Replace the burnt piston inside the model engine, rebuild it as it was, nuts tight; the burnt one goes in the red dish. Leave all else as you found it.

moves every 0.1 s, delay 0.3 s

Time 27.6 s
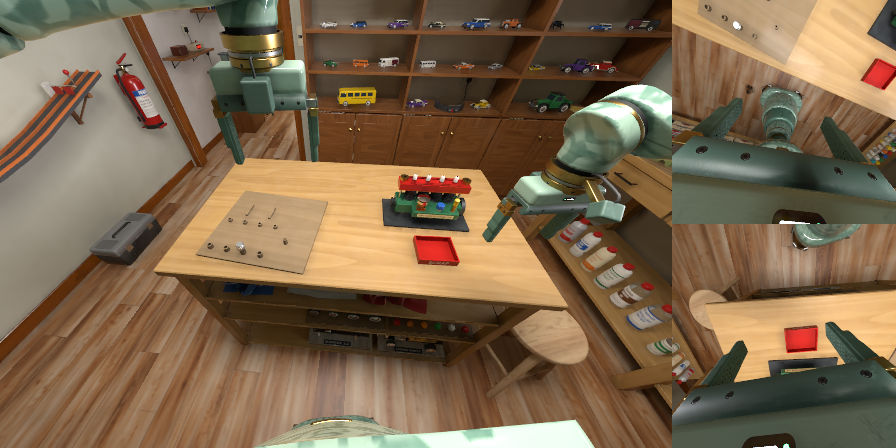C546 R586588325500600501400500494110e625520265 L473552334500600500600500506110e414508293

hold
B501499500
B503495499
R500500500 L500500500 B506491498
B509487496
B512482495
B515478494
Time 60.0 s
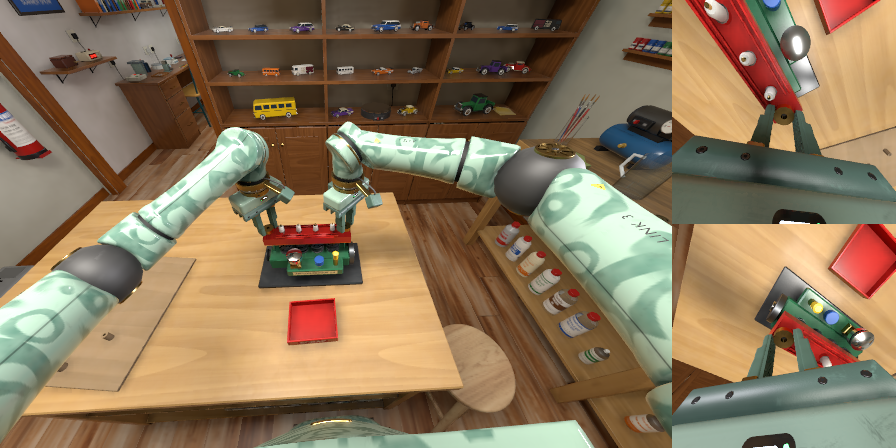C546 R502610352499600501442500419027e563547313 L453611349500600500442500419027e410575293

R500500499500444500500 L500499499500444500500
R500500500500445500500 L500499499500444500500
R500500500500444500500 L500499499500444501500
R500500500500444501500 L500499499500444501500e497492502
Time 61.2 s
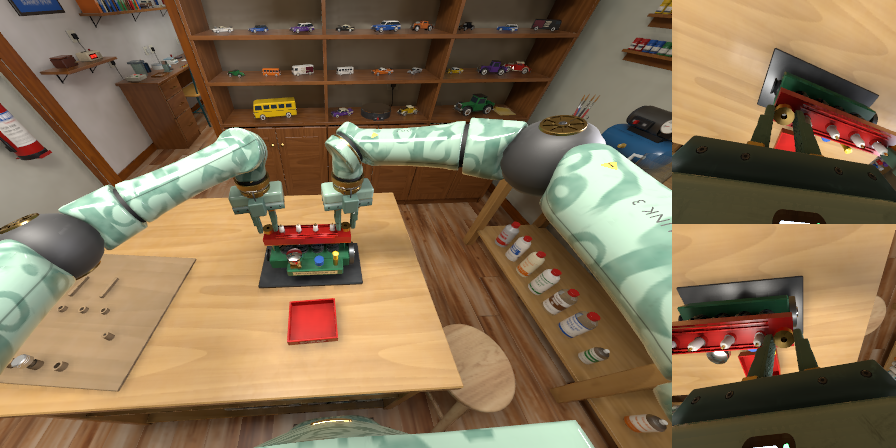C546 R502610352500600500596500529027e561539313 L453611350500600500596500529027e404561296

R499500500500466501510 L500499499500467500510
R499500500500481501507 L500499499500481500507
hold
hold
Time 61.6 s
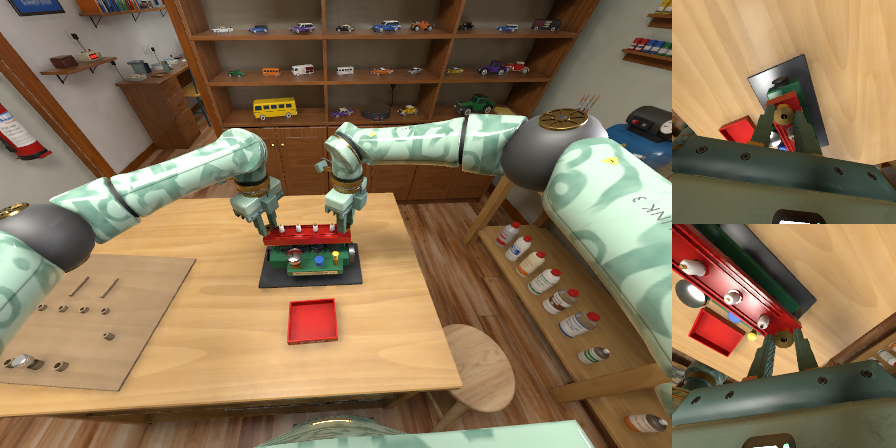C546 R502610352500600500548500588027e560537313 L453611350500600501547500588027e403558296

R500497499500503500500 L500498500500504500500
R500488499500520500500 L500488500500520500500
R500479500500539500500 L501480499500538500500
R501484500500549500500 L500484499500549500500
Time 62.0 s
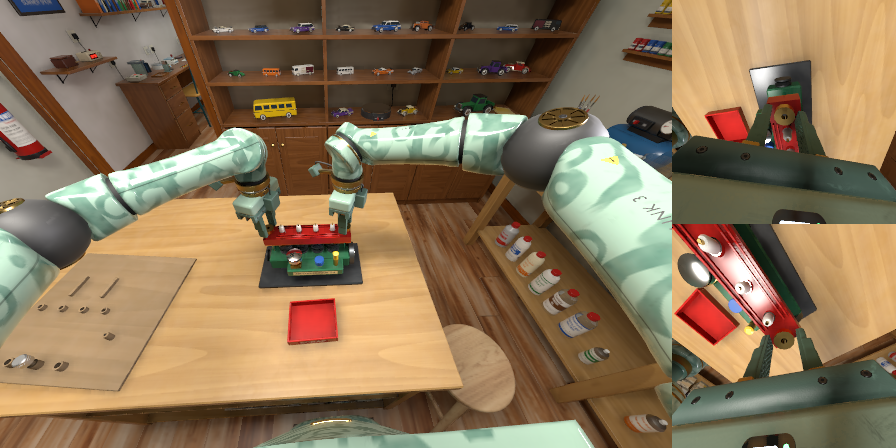C546 R502610352500600500532500595034e560537313 L453611349500600501532500595034e403557296

R501494499500554500500 L500494500500554500500
R500500500500556500500 L500500500500556500500e504514500
R500500500500556499500 L500500500500556501500
R500499499500555499500 L500500499500555501500
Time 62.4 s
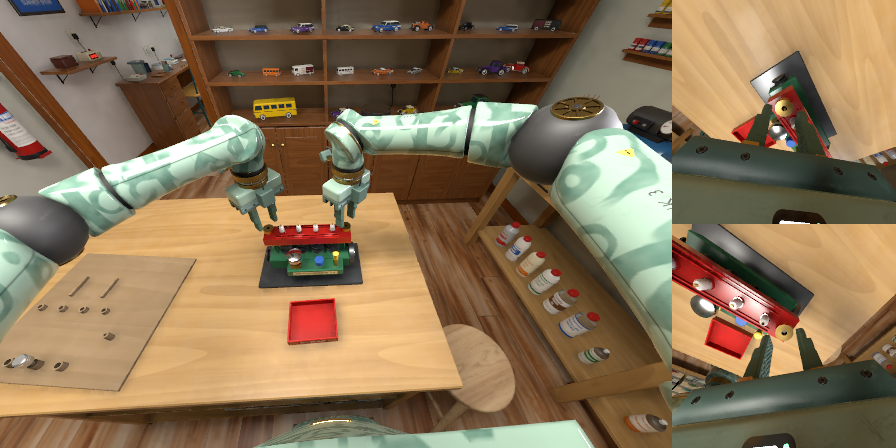C546 R502604352500600500573500568034e561535313 L453605350500600501573500568034e403556297

R499499499500555500500 L501499499500555500500e506513499
R500500499500556500500 L501500499500556500500
R500501500500556500500 L500501500500556500500
R500504500500556500500 L500504500500556501500
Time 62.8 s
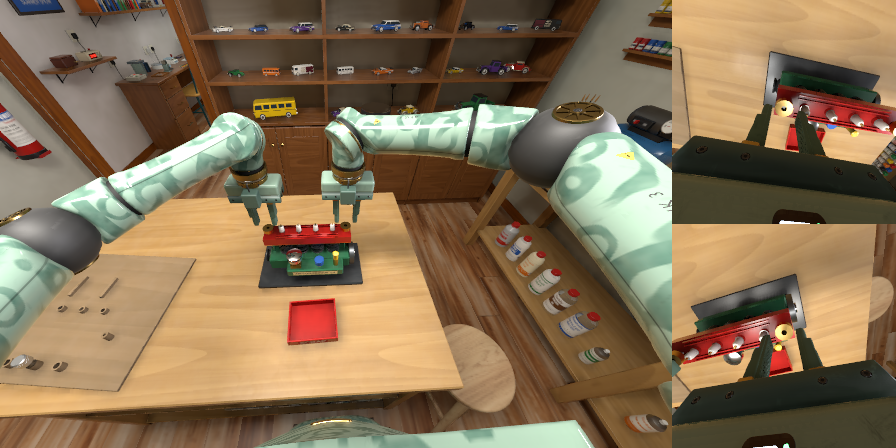C546 R502604352500600501599500490034e562536313 L453605349500600501600500490034e404561296

R500506499500556500500 L500507500500556501500e508518497
R501508499499555499500 L500508499500555500500e509520496
R501509499499556499500e500516500 L500509499500555500500e508519496
R500509499500556500500 L500509499500556500500e509517496
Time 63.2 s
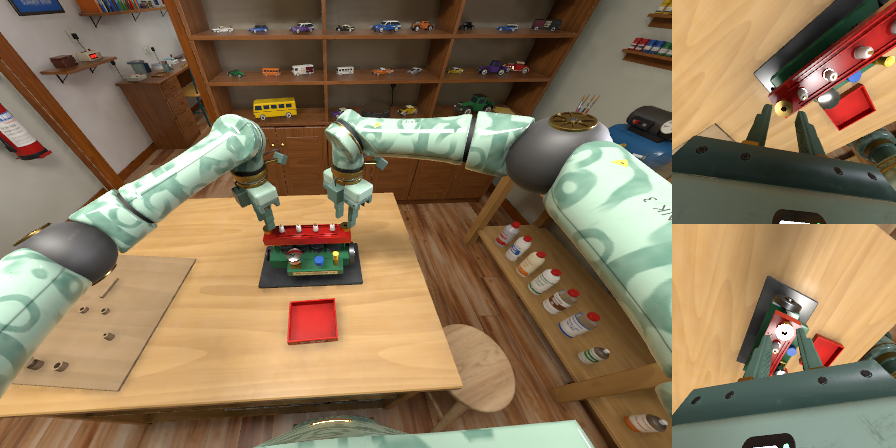C546 R502605352499600501558501419034e562539313 L453606350500600500558500419034e407567295

R500508499500553500500 L500508499500554500500e505510497
R500504500500545500500 L500504500500545500500e502504498
R499502499500534500466 L500501500501533500466
R500500499500519500500 L500500499501518500500
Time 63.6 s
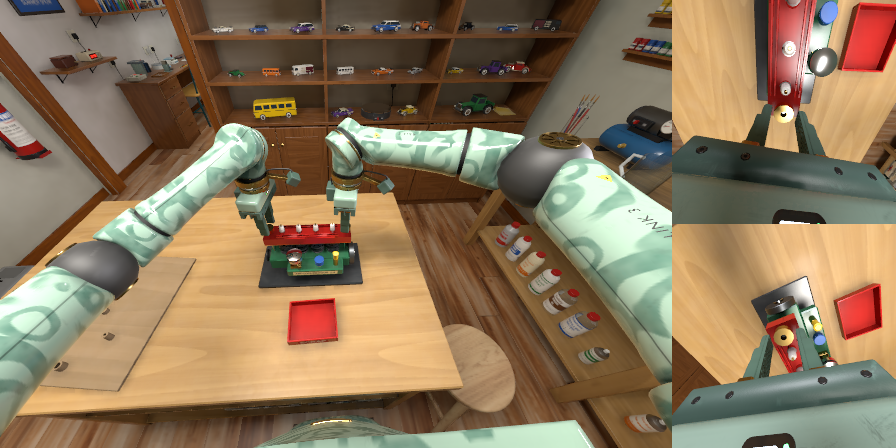C546 R502608352500600500478500402034e563545313 L453610349500600500478500402034e411575294

L500500499500506501500
hold
L500500499500500500500
hold
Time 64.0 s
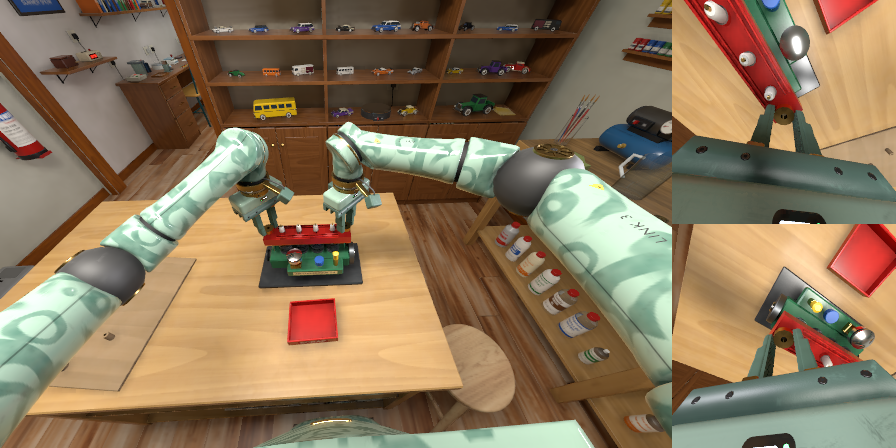C546 R502610352499600500433500426026e563548313 L453611350500600501433501425027e411577293

hold
R500500499500480500500 L500500499500480500500
R500500499500459500500 L500500499500459500500
R500500499500449500500 L500500499500449500500
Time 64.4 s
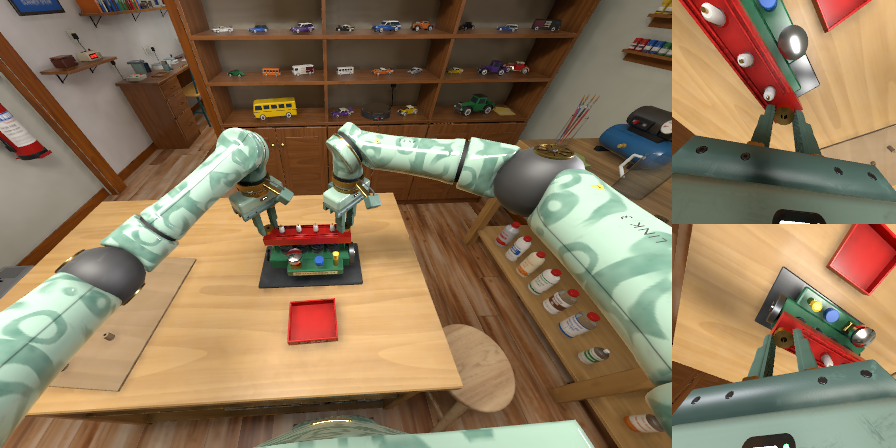C546 R502610352499600500432500426026e563548313 L453611350500600500433500426026e411577293

R500500499500446500500 L500500499500446500500e495492502
R500500499500444500500 L500500499500445500500
R501500499501444500500 L501500499500445500500
R501500500500444501500 L501500499500444500500
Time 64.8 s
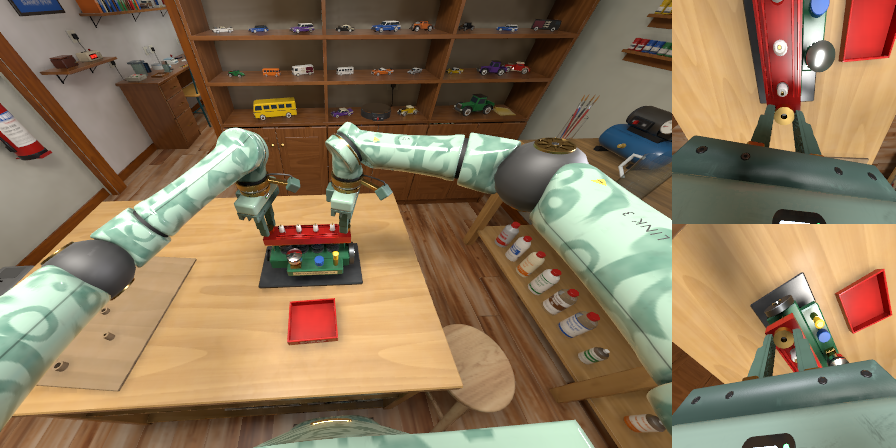C546 R502610352500600500486500401026e562546313 L453611350500600500486500401026e409573294

R500499500500444501500 L500500499500444500500e496491502
R500499500501445501500 L500500499500444500500
R500499500501445500500 L500500499500445500500
R500499500501444501500 L500500499500445500500
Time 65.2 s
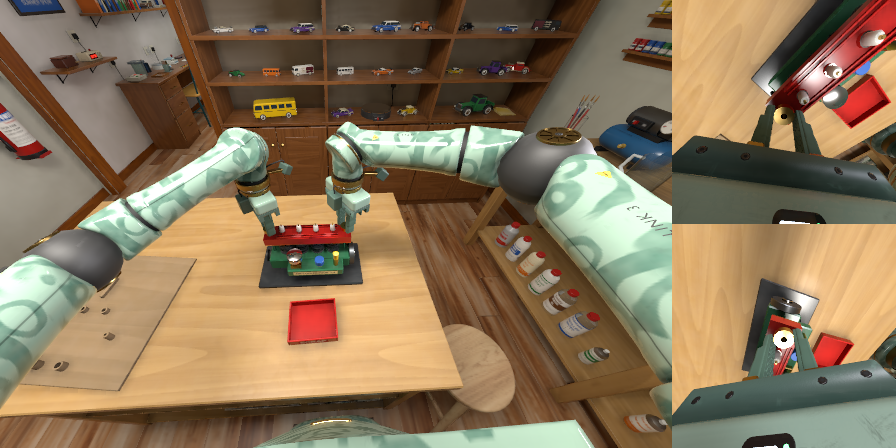C546 R502610352500600500565500424026e562543313 L453611350500600500565500424026e407569295

R500499500500444501500 L500500499500444500500e497492501
R500499500500444501500 L500500499500444500500
R500499500500445501500 L500500499500445500500
R499499500500445501500 L500500499500444500500
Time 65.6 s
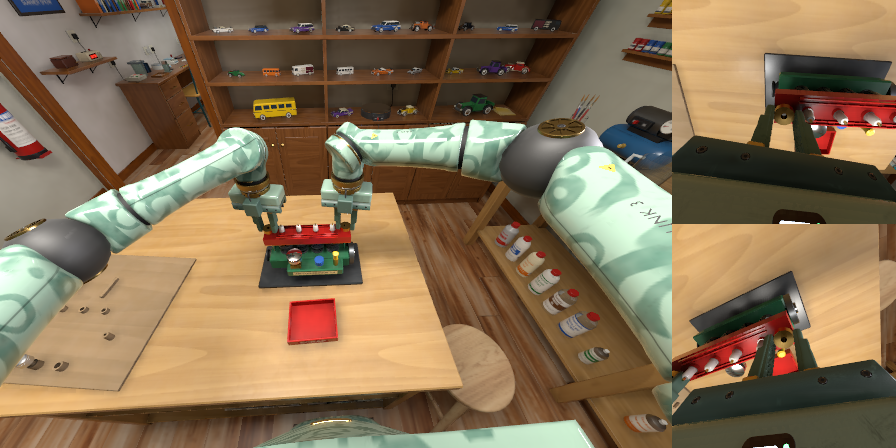C546 R502610352500600500600500498026e561540313 L453611350500600500600500498026e405564295

R499499500500445501500 L500500499500445500500
R499499500500454501500 L500500499500455500500
R499499500500466501510 L500500499500467500510
R499499500500482501508 L500500499500482500508
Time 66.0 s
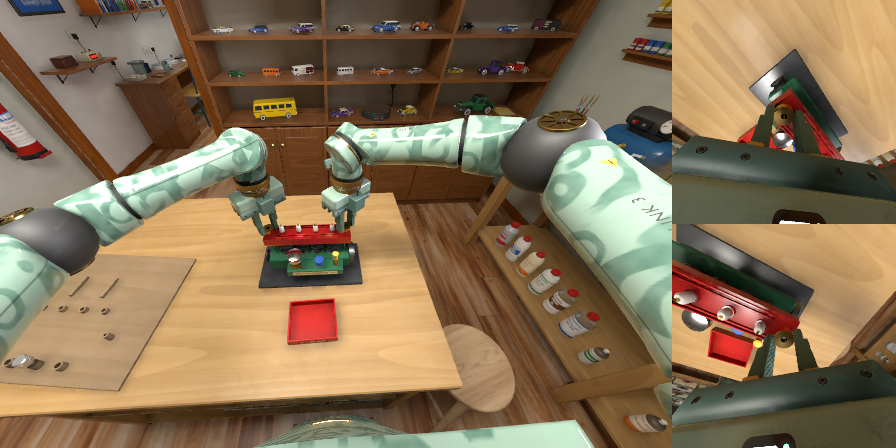C546 R502610352501600500568499573026e560538313 L453611350500600500568500574026e403560296

R499499500500494501500 L500499500500494500500
hold
R500498499499504501500 L501497500500503500500
R500488499499521500500 L500488500500520500500e500501500
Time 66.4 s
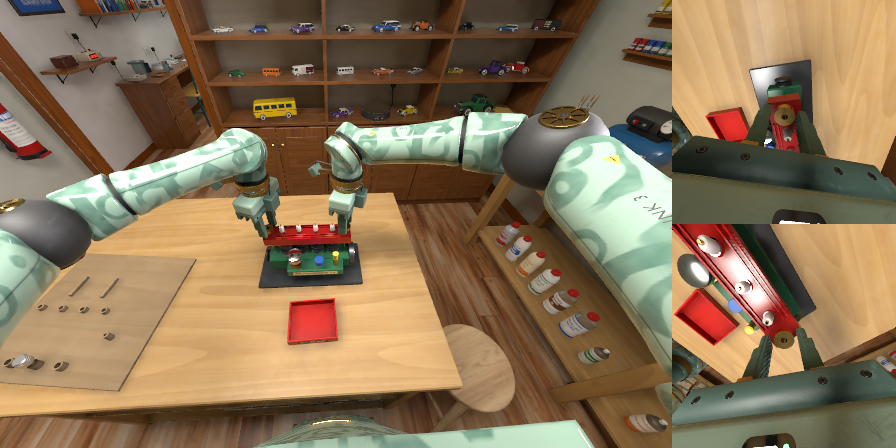C546 R502610352500600501532499595034e560537313 L453611349500600500532500595034e403557296

R501480499500539500500 L500479499500539500500e500500500
R500485499500549500500 L500484499500550500500
R500494499500554499500 L500494500500554500500
R500499500500555499500 L500500500500555500500
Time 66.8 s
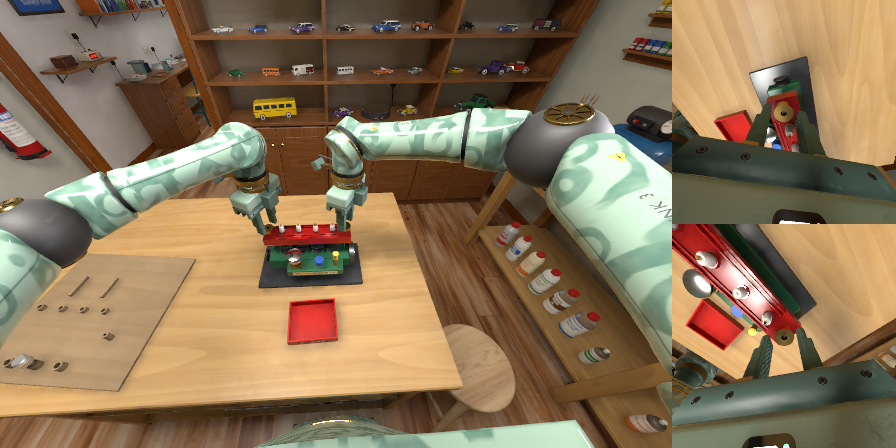C546 R502606352500600500551500586034e560536313 L453607350500600500551500586034e403557296

R500500500500556500500 L500500500500556500500
R500500500500556500500 L500499499500556500500e505514499
R500499499500556499500 L501499499500555500500
R500500499500556499500 L501500500500555500500
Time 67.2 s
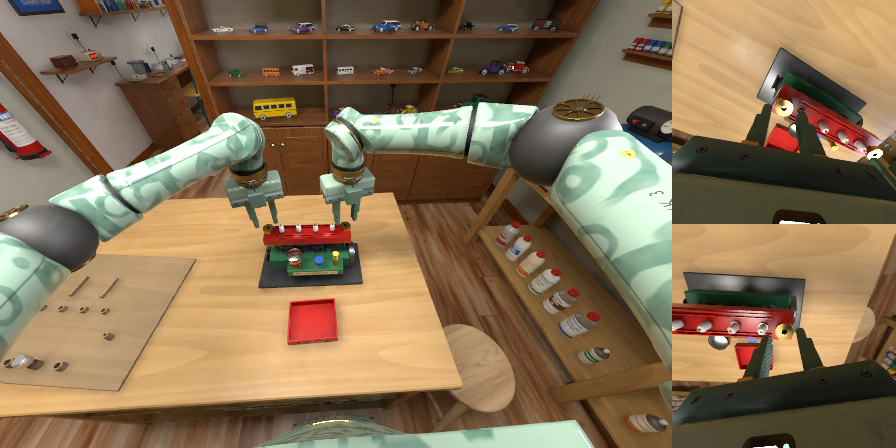C546 R502604352500600500598500522034e561535313 L453605349500600500598500522034e404559296

R500501500500555500500 L500501500500556500500
R501504499500555500500 L500504499500556500500e506516497
R501506499500556500500 L500507499501555500500e507519496
R500508499500556500500 L500509499501556501500e509519496
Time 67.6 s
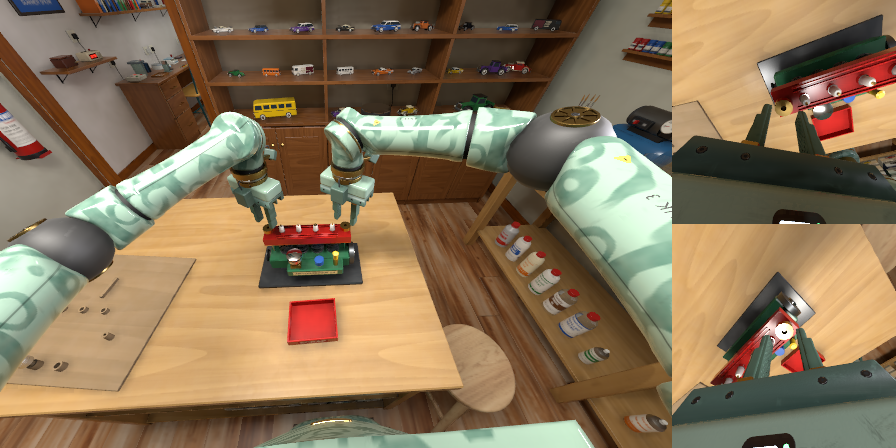C546 R502604352500600500581500441034e562537313 L453605350500600500581500441034e406564296

R500509500500555499500 L500508500500556501500e510518496
R500509500500556499500 L500508500500555500500e506512497
R500508499500555500500 L500508500500554500500e503509497
R500505499500546500500 L500505499500546500500e503506498
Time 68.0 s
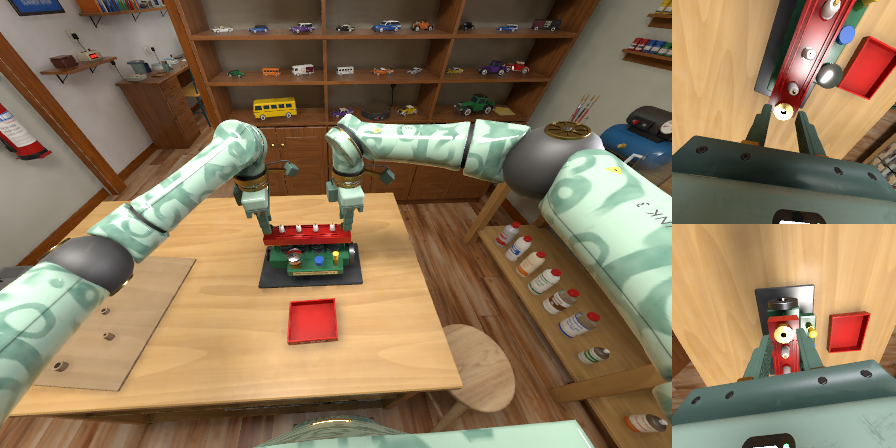C546 R502607352499600501510501401034e563541313 L453608350500600500510500400034e409572294

R500502499500533500466 L500502499500534500466e499500500
R500499499500518500500 L500499500501518500500
hold
hold
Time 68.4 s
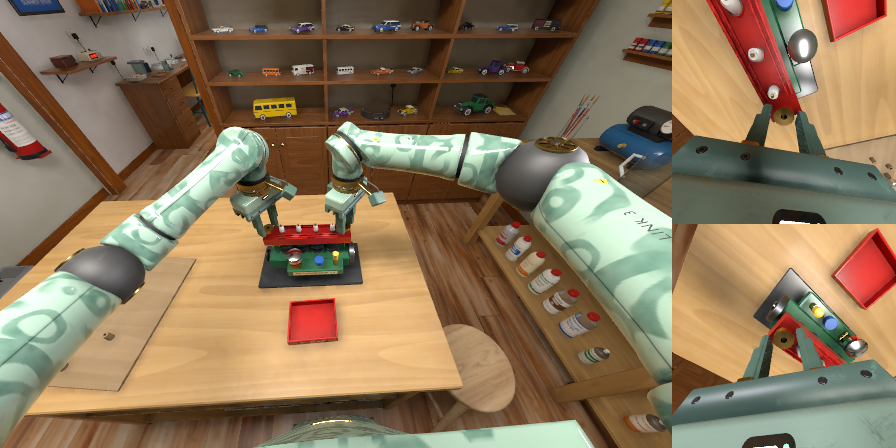C546 R502610352500600501440500420034e562546313 L453611349500600500440500420033e411576293

hold
hold
R500499499500480500500 L500499500500480500500
R500499499500459500500 L500499500500459500500
R500499499500449500500 L500499500501449500500
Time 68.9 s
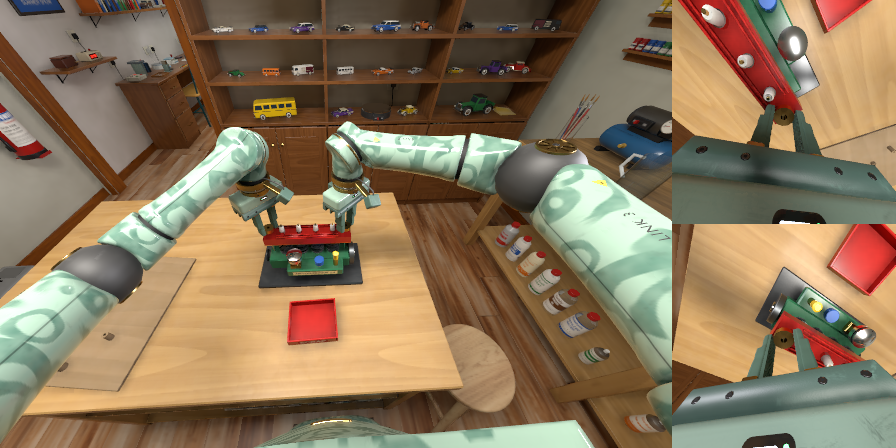C546 R502610352500600501432500426027e563546313 L453611349500600500432500426027e411576293

R500499499500446500500 L500499500500446500500
R500499499500444500500 L500499500500444500500e495490502
R500499500500444501500 L500499499500444501500
R500499500500444501500 L500499499500444500500
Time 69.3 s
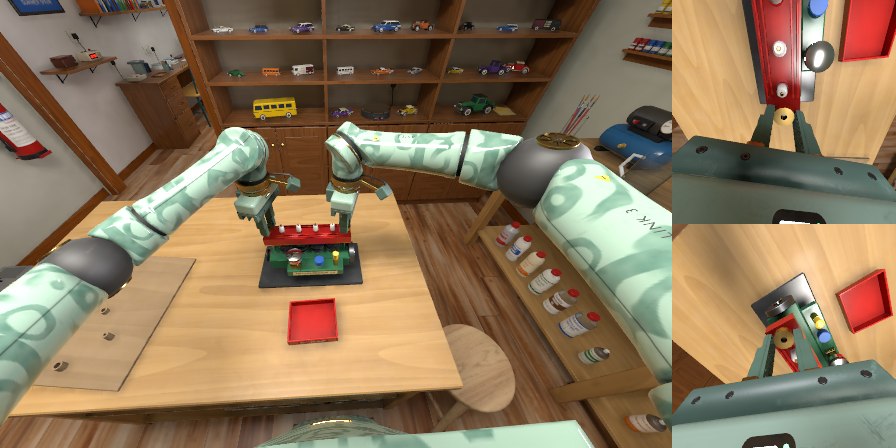C546 R502610352500600501486501401027e562544313 L453611350500600500486500401027e409572294

R500499500500444500500 L500499499500444500500
R500499500500444500500 L500499499500444500500e496491501
R500499500500444501500 L500499499500444500500
R500499500501444501500 L500499499500444500500
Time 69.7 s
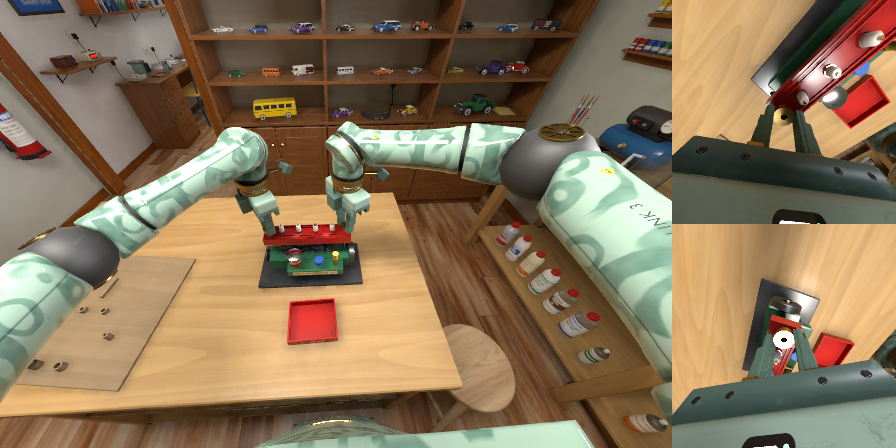C546 R502610352499600500565501424027e562542313 L453611350500600500565500424027e406568295

R500499500501445500500 L500499499500445500500
R500499500501444500500 L500499499500444500500
R500499500500444501500 L500499499500444500500e498493501
R500499500500444501500 L500499499500444499500
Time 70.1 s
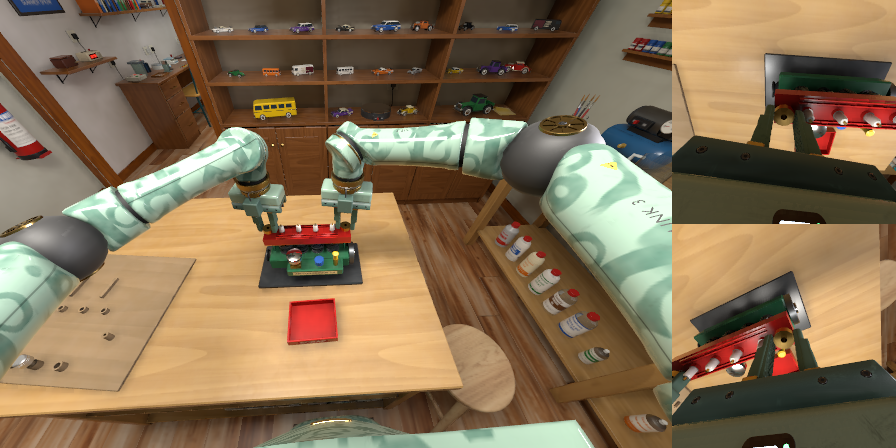C546 R502610352500600500600500498027e561539313 L453611350499600500600501498027e404563296

R500499500500447501500 L501500499500447499500
R499499500501455501500 L501499499500455500500
R499499500501466500500 L500499499500466500500
R499499500500482500500 L501500499500482500500
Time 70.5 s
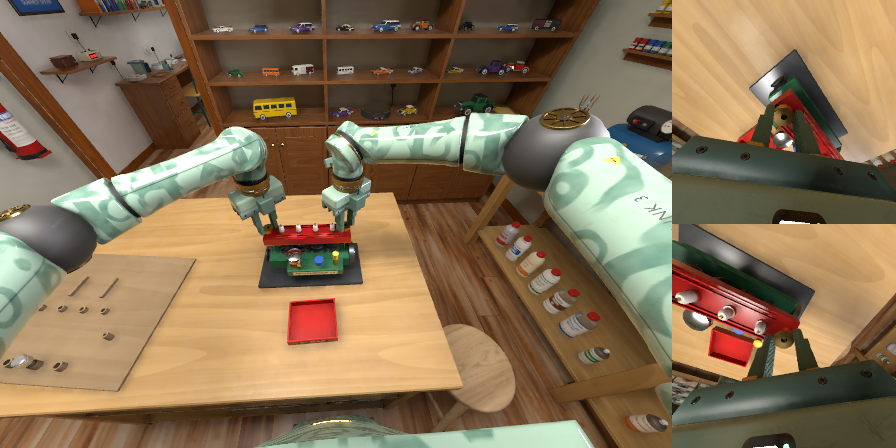C546 R502609352500600500568500573027e560537313 L453610350500600500568500574027e403559296

R499499500500494501500
hold
hold
R499497500 L501497499
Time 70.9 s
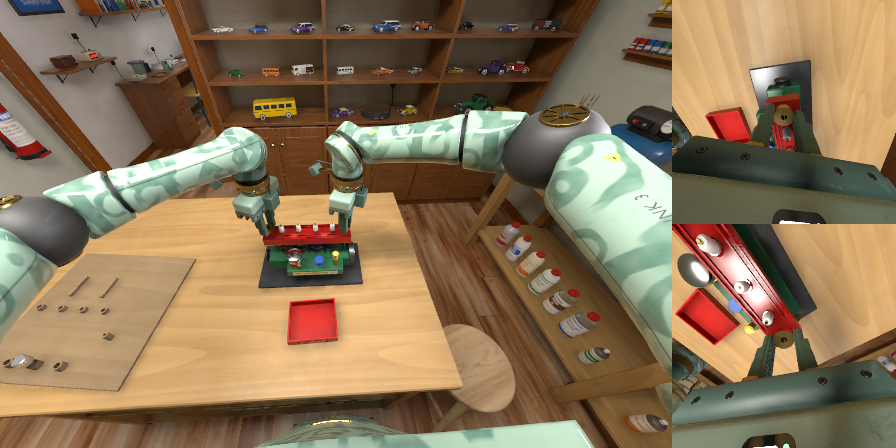C546 R502609352500600500532500595027e560536313 L453610350499600500532500595027e403556296

R499496500 L501496499
R499496499
L500498499
hold
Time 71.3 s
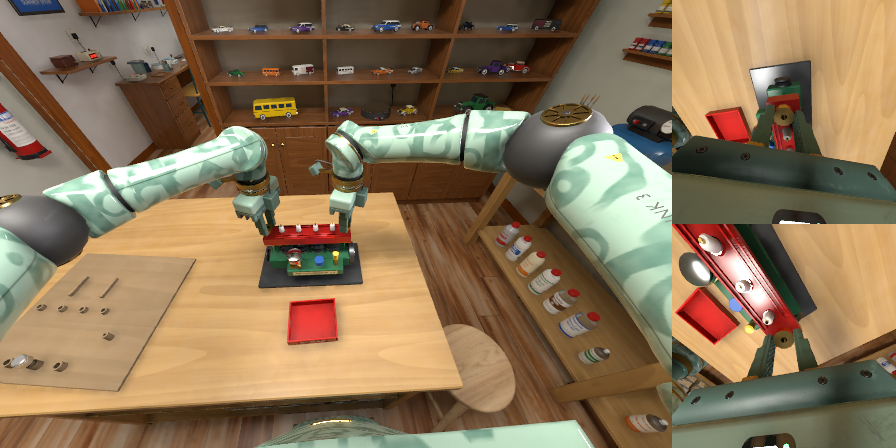C546 R502609352500600500532500595027e560536313 L453610349499600500532500595027e403555296

hold
R500491500 L500491499
R502484500500501500500 L499485498
R511487499500506500500 L490487494
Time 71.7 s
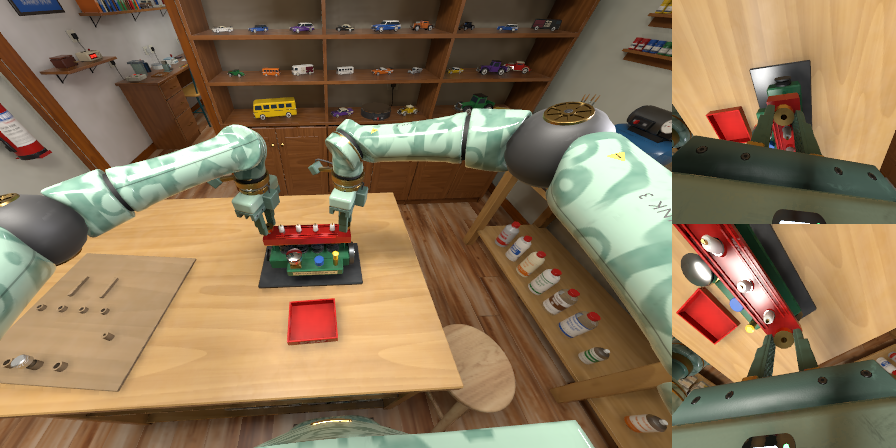C546 R502609352500600500532500595027e560536313 L453610349500600500532500595027e403555296

R521497499500511500500 L480496489
R529509499500514500500 L470510484
R535520499500517499500 L464523481
R536531499500518499500 L466533481
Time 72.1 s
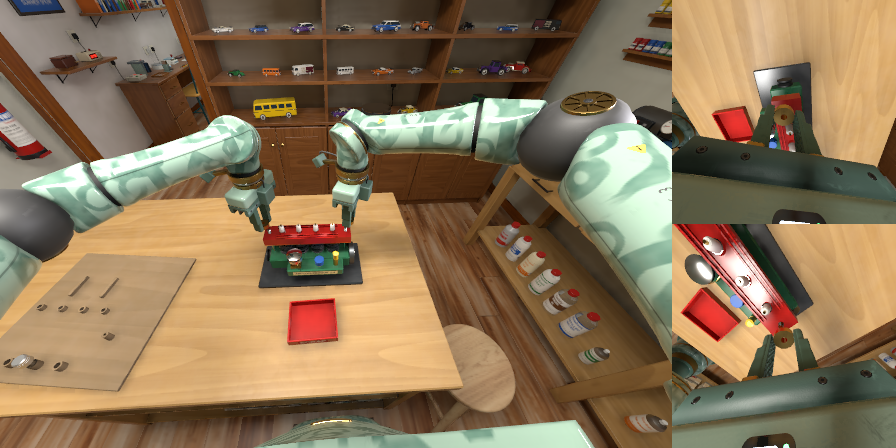C546 R505604352499600501538500593027e563533312 L450605348500600501532500595027e401553296

R536539499500518500500 L469540483
R531544499500515500500 L475544487e486526480
R525547499500512500500 L481546490
R517546499500509500500 L486545493
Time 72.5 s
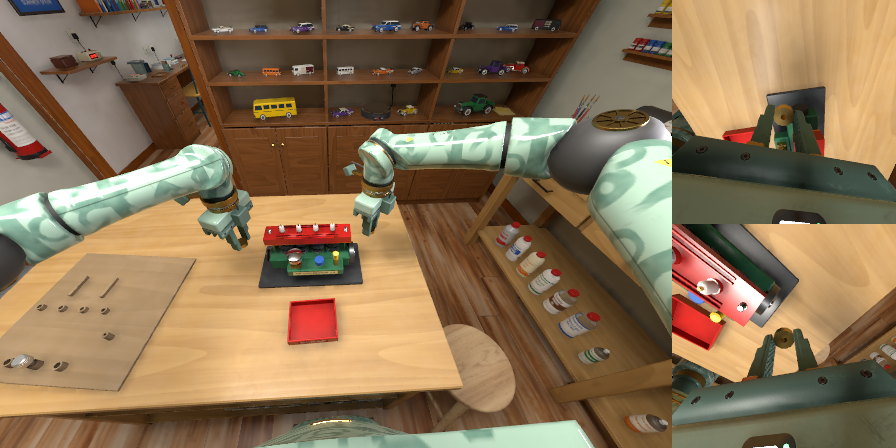C546 R520615352500600501560500580027e574537311 L435617340500600500532500595027e388557287

R511544499500506500500 L491542495
R505537499 L496534497
R502530499 L499528499
R500521499501500500500 L500520500
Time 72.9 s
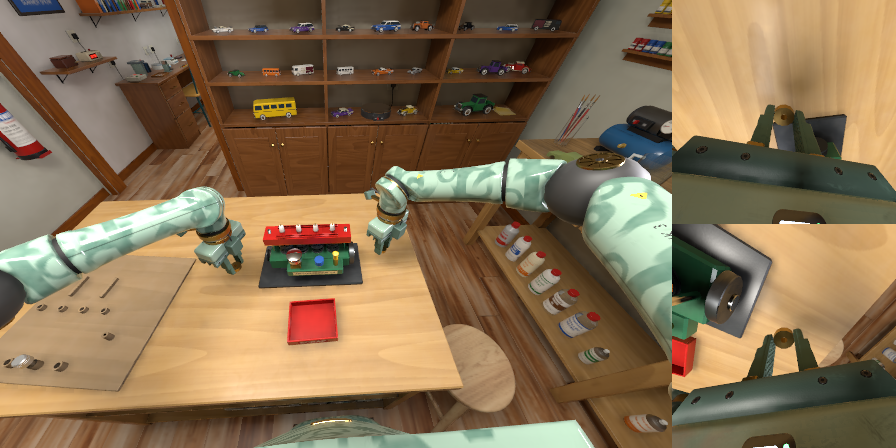C546 R530635352499600500573500569027e580549309 L427637336500600500532500595027e384568280

R500513500 L500513499
R500506500 L500506499
hold
hold
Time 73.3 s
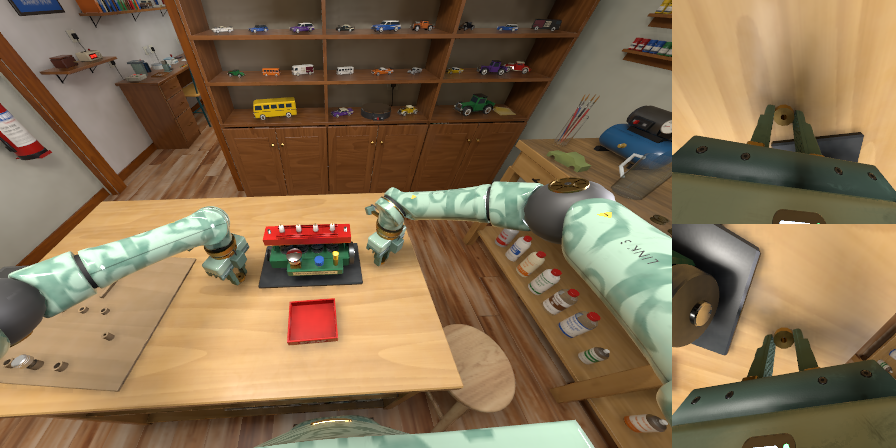C546 R530648352499600500574500568027e578558309 L427648336500600500532500595027e386574278

R500501499500500500517 L500499500500500500517
hold
hold
hold
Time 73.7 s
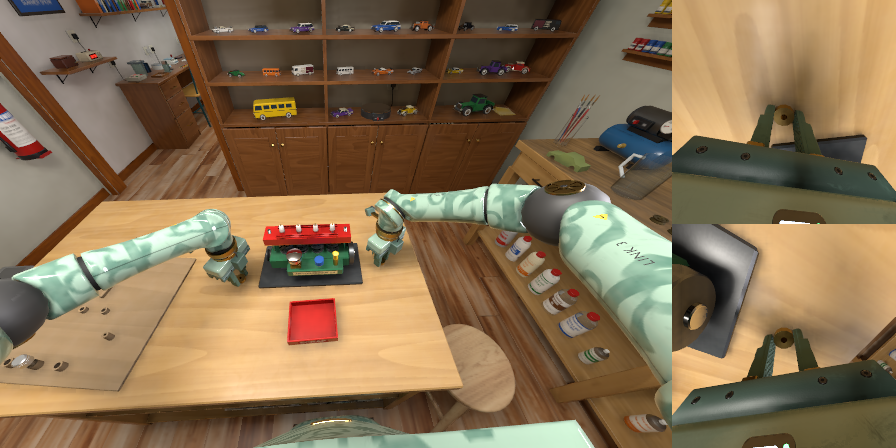C546 R530648352500600501574500568029e577559309 L427649336500600500532500595027e387575278

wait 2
R500492500 L500492500
R501483500500499500503 L501482500
R503471503500491500500 L502470500500501500500
R506462506500483500507 L503460500500504500500
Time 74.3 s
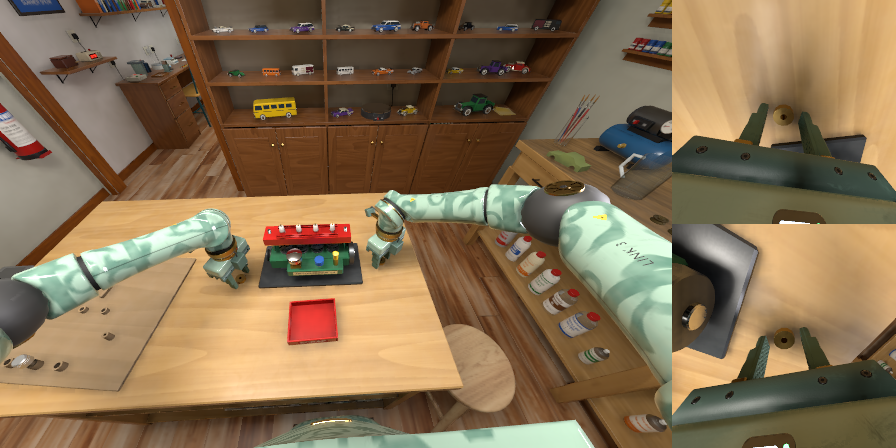C546 R530648352500600501574500568044e577559309 L427649336500600500532500595044e387575278

R508457509500475500500 L506453501500511500500
R510455510499470500506 L511451503500519500503
R511455511499468500500 L517452505499528500500
R511458511500470500500 L522455506499536500506
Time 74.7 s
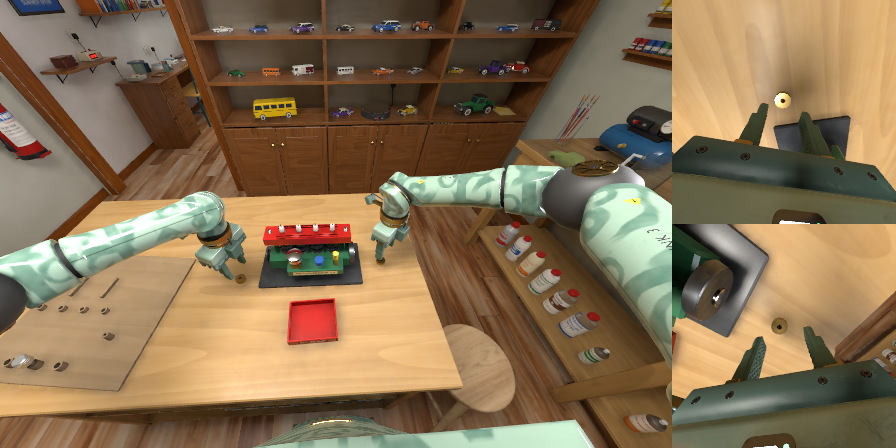C546 R532635354500600501560499580054e580551309 L428635336500600501537500593044e384570279

R509464510500473500500 L527460507500544500500
R507471507500478500500 L530465508500549500506
R506479505500484500500 L530470509500551500500
R504487504500489500500 L530476509500551500506e526498518
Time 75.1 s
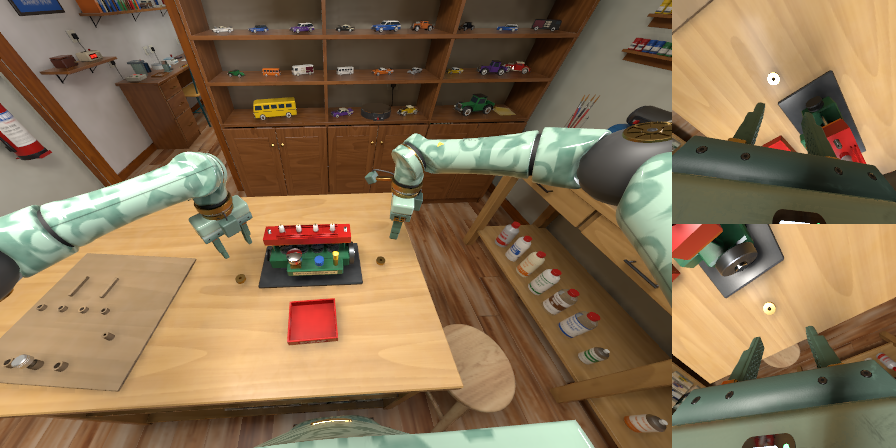C546 R537616359500600501518499598060e584539308 L436614339500600501575500566052e386561284

R502493502 L531480509500552500500e528502517
R500498500500498500500 L531484509500552500504e529502516
L530487509500551500500e530503514
L530489508500551500500e532504513
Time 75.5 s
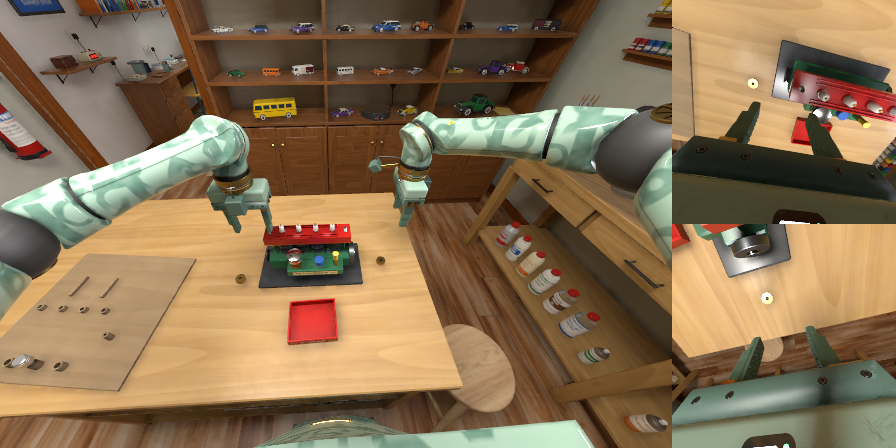C546 R539608361500600501496499600060e584534308 L449602343500600501600500494064e395557292

L529492508500551500500e533506511
L528495508501548500500e532507509
L524497507501541500500e528507506
L519499505501534500500e523507504
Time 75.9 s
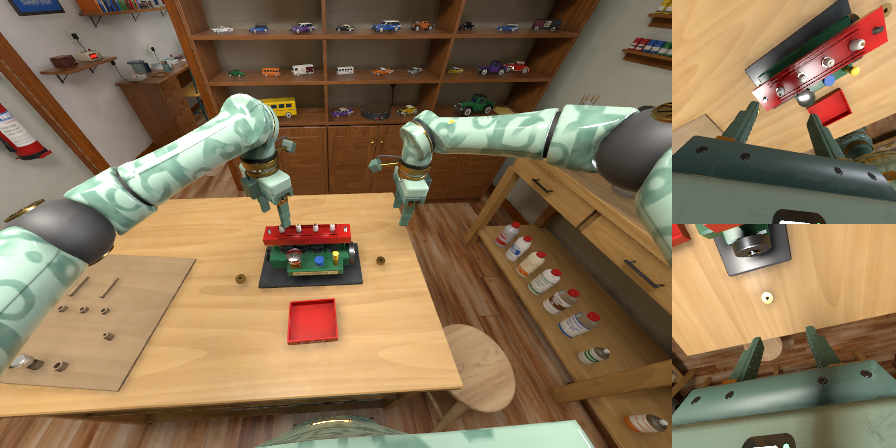C546 R539608361500600501495499600060e584534308 L463596347500600500566500425068e409558298

L514501504501524500500e517506502
L509502502501515500500e512505501
R500499500 L505501500500508500500e506503500
L501500500
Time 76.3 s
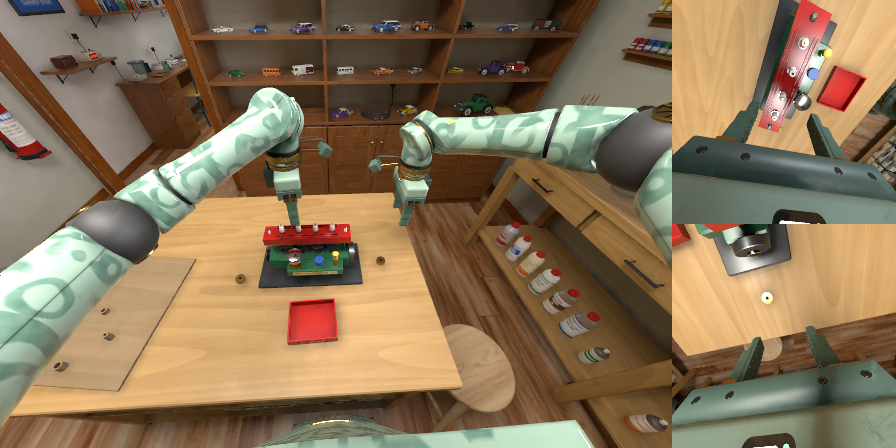C546 R539608361500600501495499600060e584534308 L472596350500600500514500401068e421561301

hold
hold
hold
L501507499
L503517500
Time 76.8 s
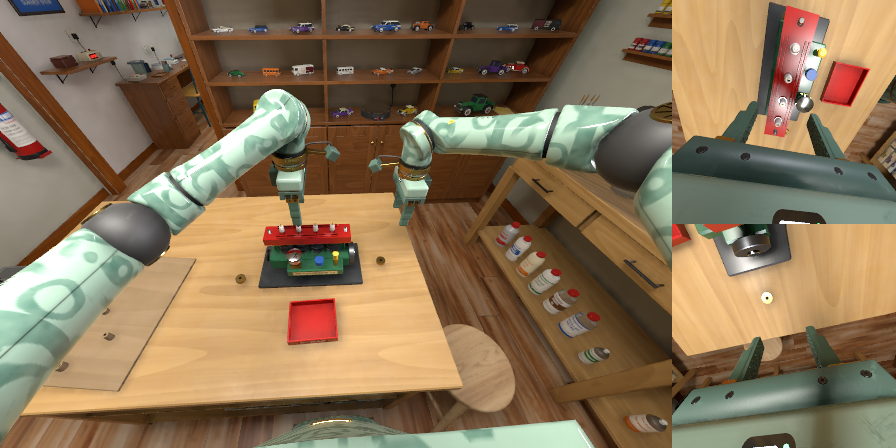C546 R539608361500600501495499600060e584534308 L474596350500600500503500400068e424563302

L507526500
L510532500
L507534500
L503531500
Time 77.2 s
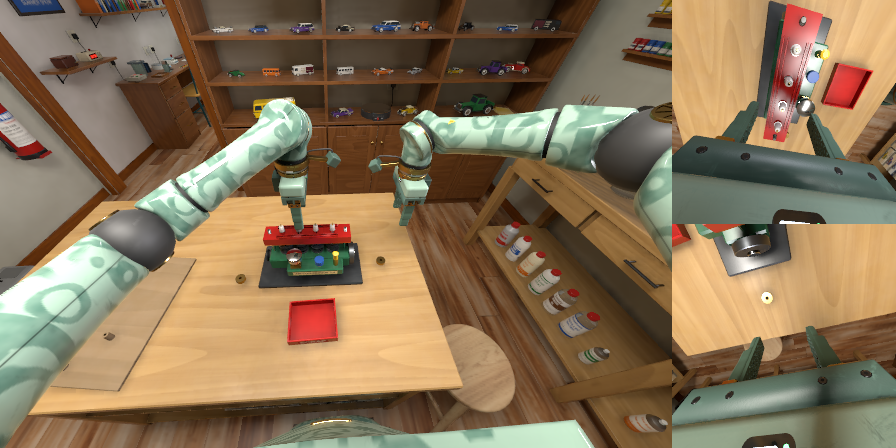C546 R539608361500600501495499600060e584534308 L475601351500600500503500400068e425565301

L500524500e505517493
L500516499
L500507499
hold
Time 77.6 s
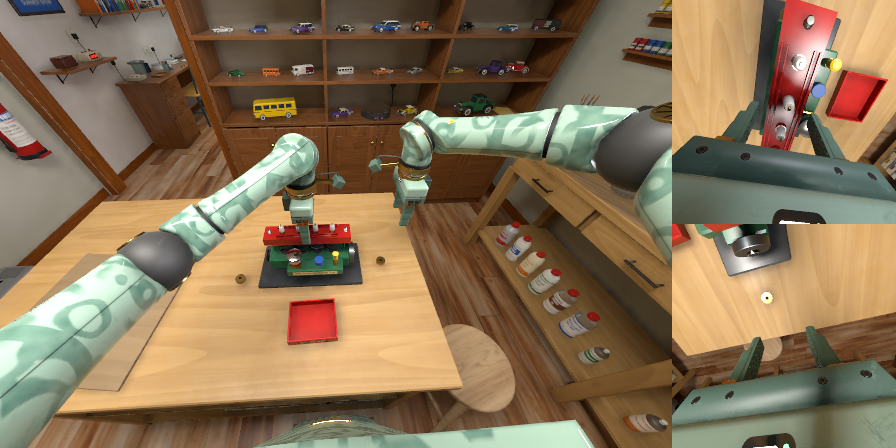C546 R539608361500600501495499600060e584534308 L478615351500600500504500400068e429574298

hold
L500499499500500500460
L500499499500500500460
L500499500500500500460
L500500500500500500490
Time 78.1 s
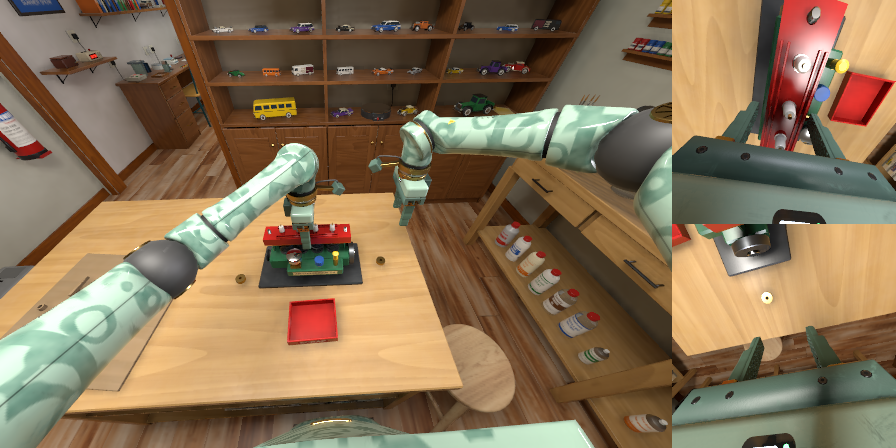C546 R539608361499600501495499600060e584534308 L477619351500600500503500400068e430577297

L500500500501500500490
L500499500501500500490
hold
hold
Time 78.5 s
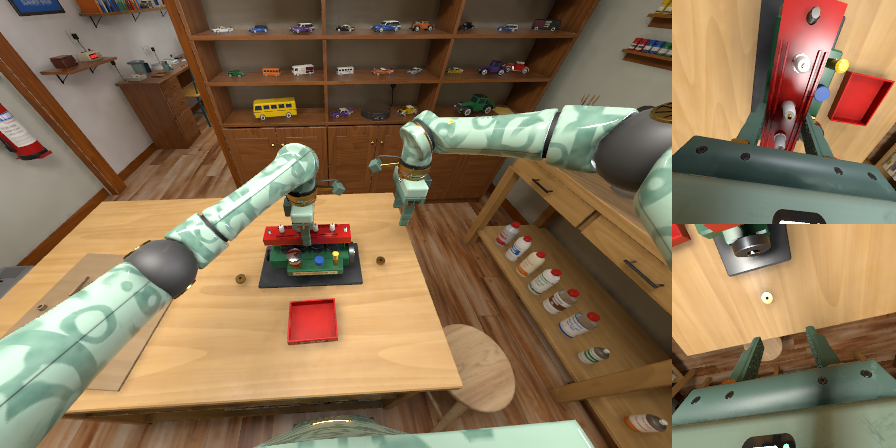C546 R539608361500600501495499600060e584534308 L477619351500600500503500400048e430577297

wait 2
L500495499
L500489499
L501480500
L500475500
L499471498
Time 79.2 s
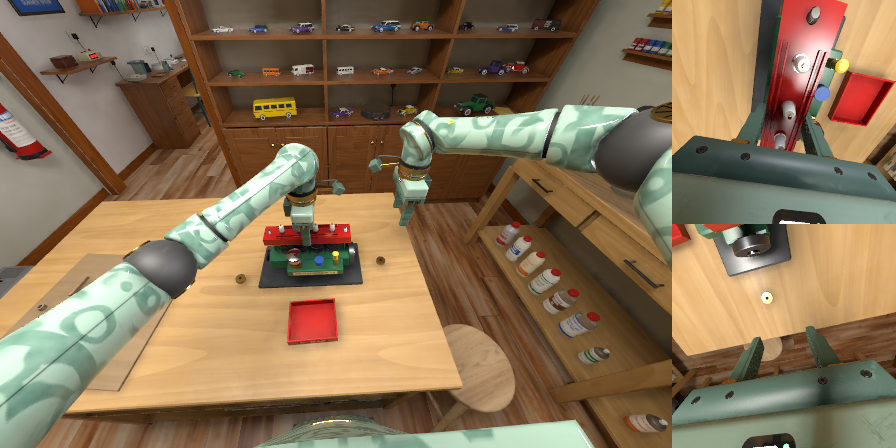C546 R539608361500600501495499600060e584534308 L477618350500600500503500400048e430577297

R499499499 L497470496
R491499497 L489474491
R481498496 L480478485499500500500
R466497494 L471485479
